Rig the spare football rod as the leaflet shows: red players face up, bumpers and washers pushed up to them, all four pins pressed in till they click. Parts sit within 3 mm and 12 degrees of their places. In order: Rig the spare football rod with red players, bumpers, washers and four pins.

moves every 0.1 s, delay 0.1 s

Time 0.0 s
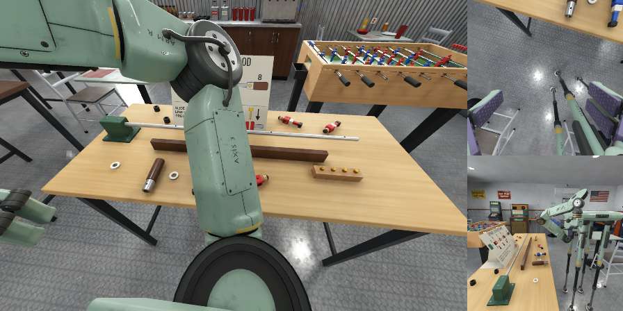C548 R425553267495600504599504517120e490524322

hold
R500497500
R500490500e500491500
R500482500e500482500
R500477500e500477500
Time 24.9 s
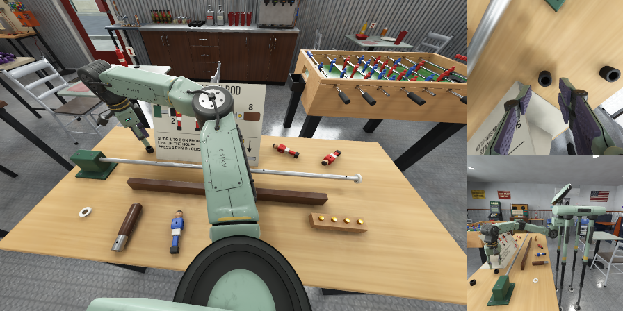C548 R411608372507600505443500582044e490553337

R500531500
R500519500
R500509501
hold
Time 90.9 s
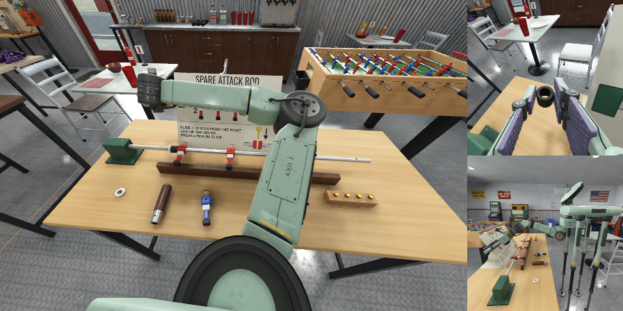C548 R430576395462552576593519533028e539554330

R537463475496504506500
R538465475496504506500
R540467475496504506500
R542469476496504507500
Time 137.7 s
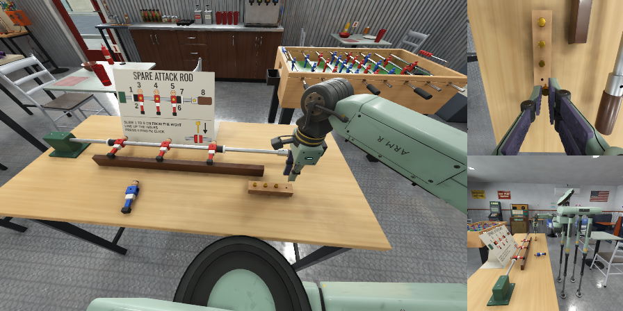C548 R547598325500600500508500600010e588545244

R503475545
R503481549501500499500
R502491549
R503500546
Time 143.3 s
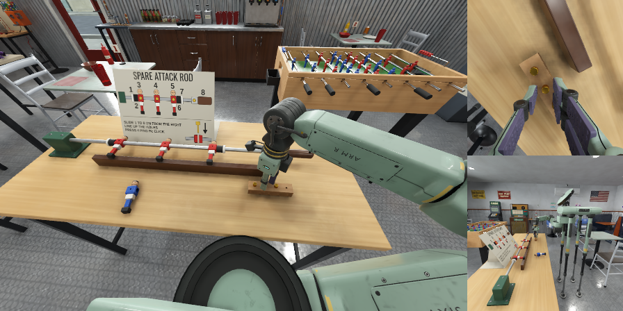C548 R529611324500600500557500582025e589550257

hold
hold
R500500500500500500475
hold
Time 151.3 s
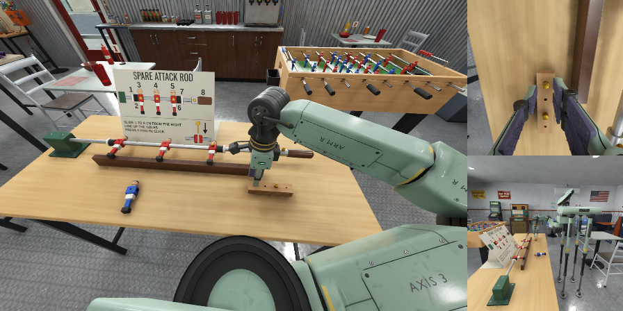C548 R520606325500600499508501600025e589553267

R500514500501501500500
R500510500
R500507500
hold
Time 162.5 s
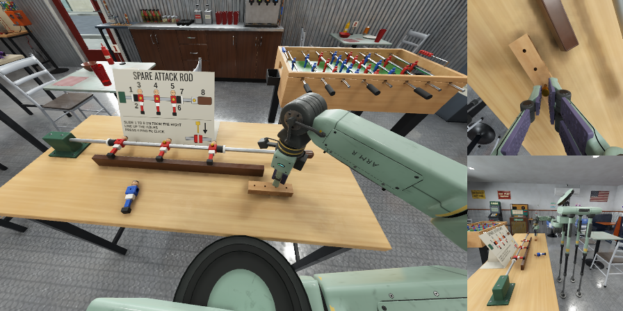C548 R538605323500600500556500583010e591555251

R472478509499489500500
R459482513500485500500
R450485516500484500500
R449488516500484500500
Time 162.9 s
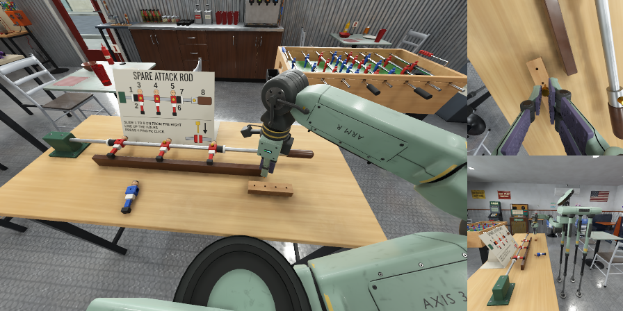C548 R525597327501600500541500591010e589549262

R447490516500484501500
R448491516500485501500
R448492516501486501500e474496553
R447493516501486500500e470504557
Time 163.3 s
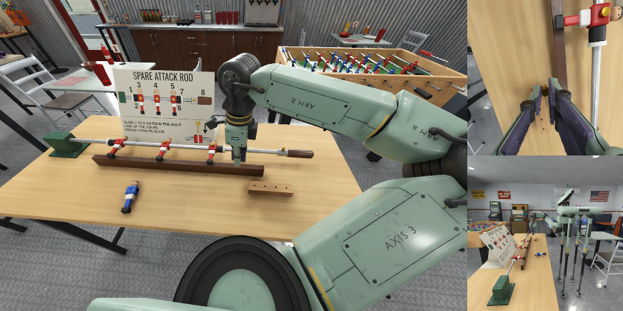C548 R503592334501600499520501598010e580543284

R447494516500486500500
R448494517500486501500
R448494516501485501500
R448495516501485501500
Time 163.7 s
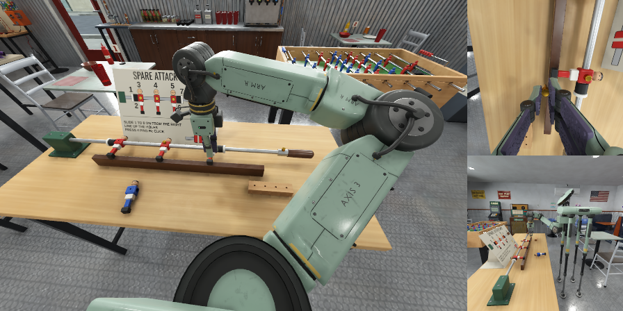C548 R481589341501600499499501600010e565542306

R447496517500486501500
R447496517500486501500
R448497516501486500500
R448497516501486500500
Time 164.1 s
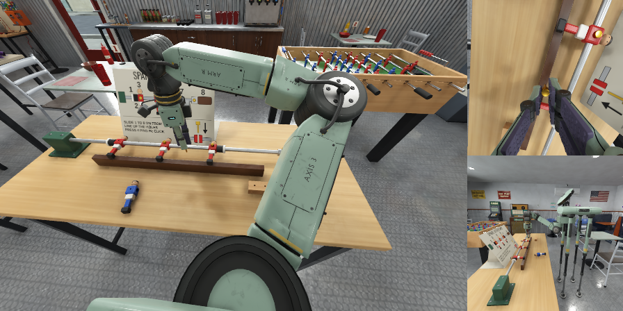C548 R458587348501600499478501598010e546540321

R448498517501486501500
R447498518501485501500
R447499517501485501500
R447499517501486501500
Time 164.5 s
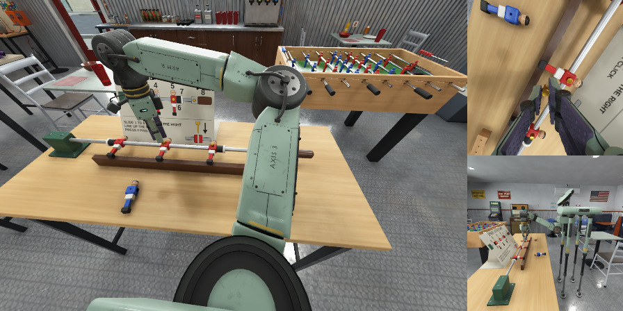C548 R436586354501600499458501591010e524541330

R448500517501486501500
R448501518501485500500
R447502518501484500500
R448504517501485501500
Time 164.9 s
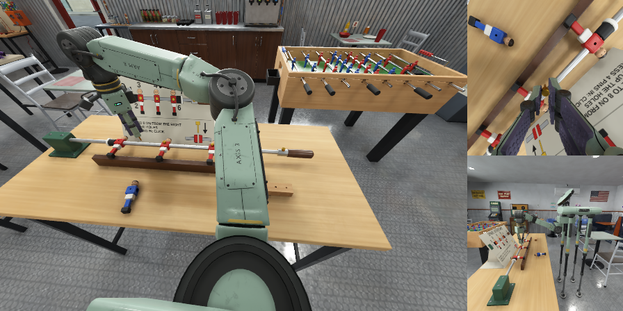C548 R414587361501600499440501580010e500544334

R449506517501484501500
R451509517501484501500e440508486
R460513514501485501500
R472515511501488501500
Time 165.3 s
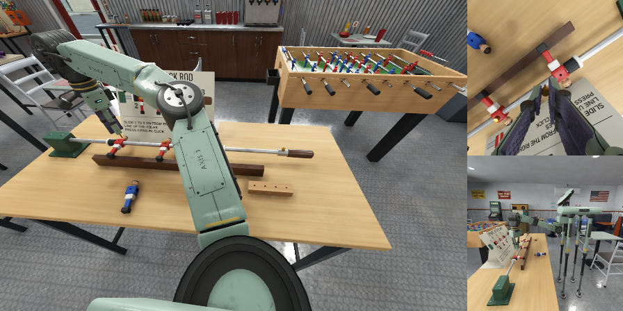C548 R393589367501600499423501564010e474548331

R487511507501493500500
R496504504501497500500
hold
hold
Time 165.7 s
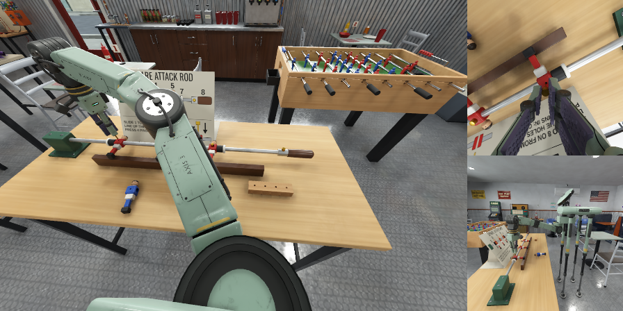C548 R387593370501600500418501557010e464551327

hold
hold
R499505500500500501500
R499510500500500503500
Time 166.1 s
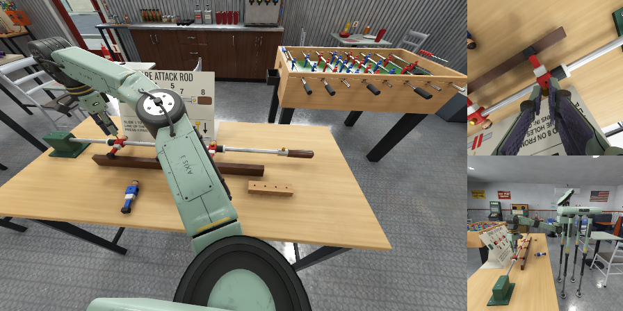C548 R387593370500600500418500557010e465551327

R499513500
R500511501
R500507500
hold
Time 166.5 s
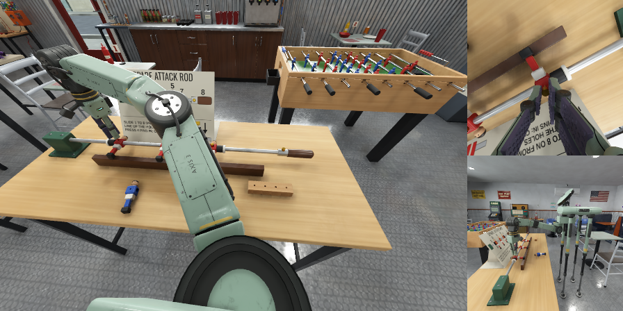C548 R387597370498600500418498557010e467553330

hold
hold
R500507500
R500513500
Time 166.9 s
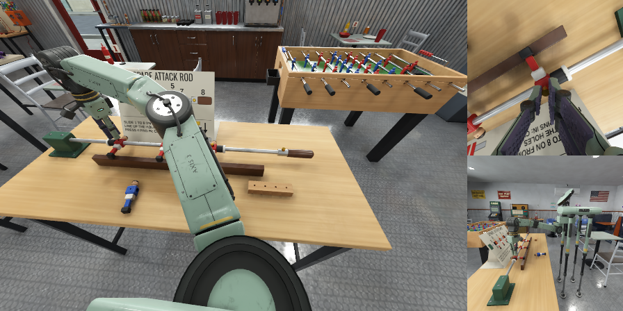C548 R387598370498600500418498557010e468553330

R500516501
R500518501
R500516501
hold
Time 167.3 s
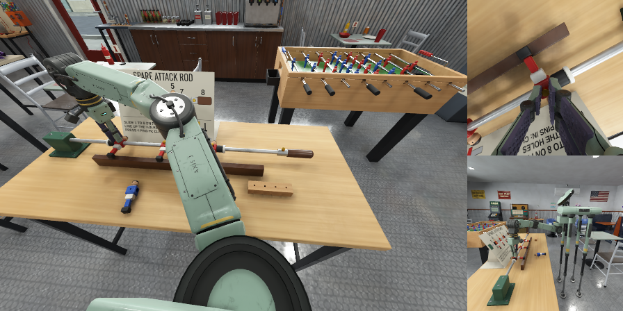C548 R387601370497600500418498557010e468555331

hold
R500505500
R500501500499500499515
R499500500
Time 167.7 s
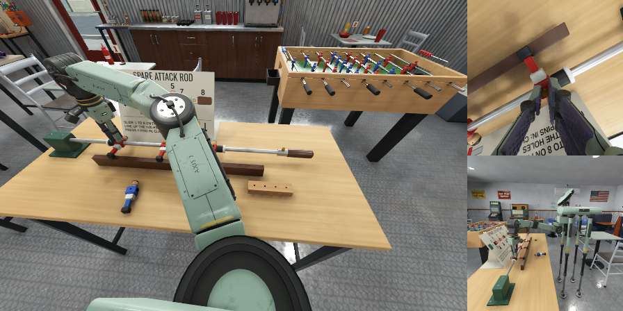C548 R387601370498600500418498557010e469555331

hold
R500499500
R501498501
R501488501
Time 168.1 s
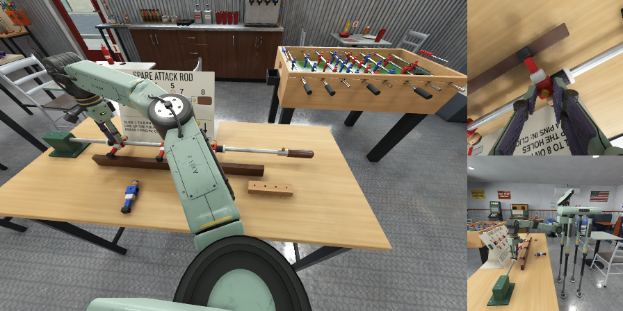C548 R387601370498600500418499557025e468555330

R503475500
R509464498
R515460498
R517461499
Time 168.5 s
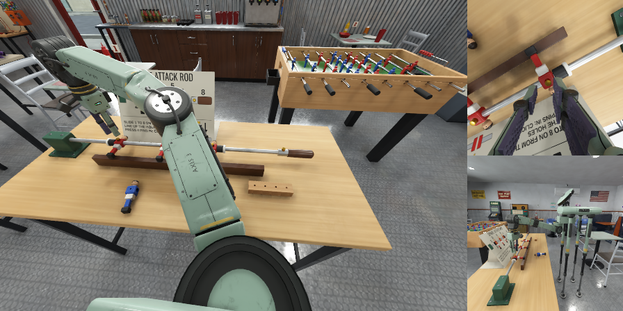C548 R390590369498600500418499557025e468551329

R515467499
R509480499
hold
hold
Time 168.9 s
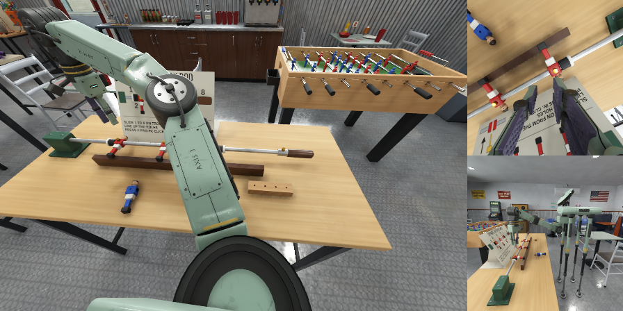C548 R395578369498600500418499557025e472544328

hold
hold
hold
hold
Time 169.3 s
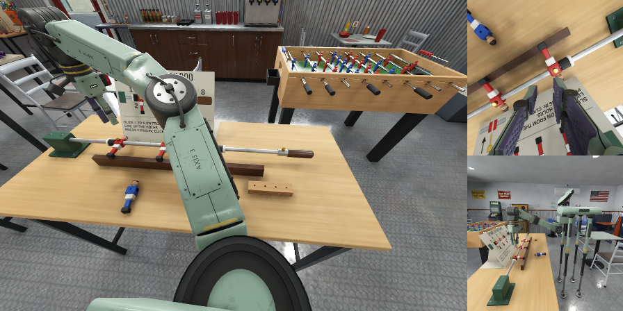C548 R395579369498600500418499557025e471544328

hold
hold
hold
hold
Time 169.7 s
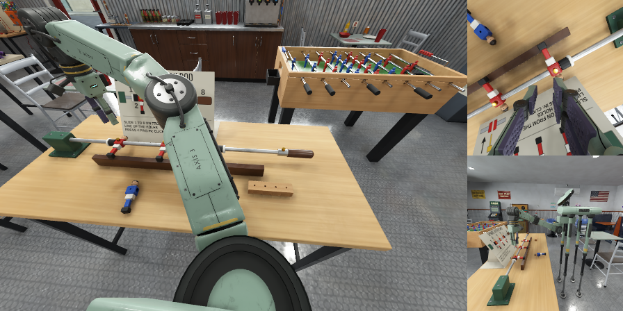C548 R395579369498600500418499557025e471544328

hold
hold
hold
hold
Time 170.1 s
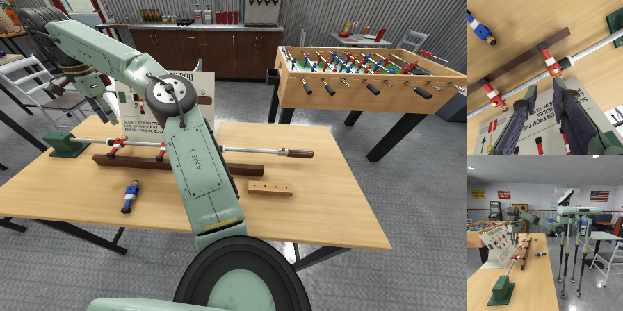C548 R395579369498600500418499557025e471544328

hold
hold
hold
hold
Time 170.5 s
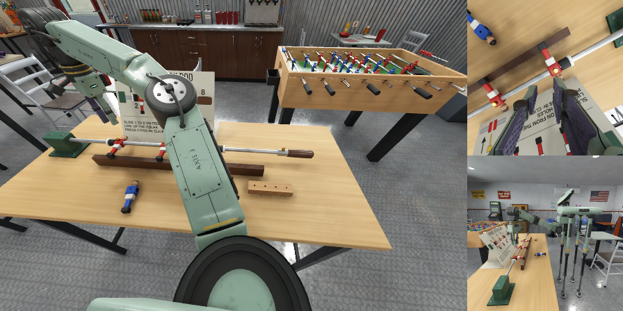C548 R395579369498600500418499557025e471544328

done
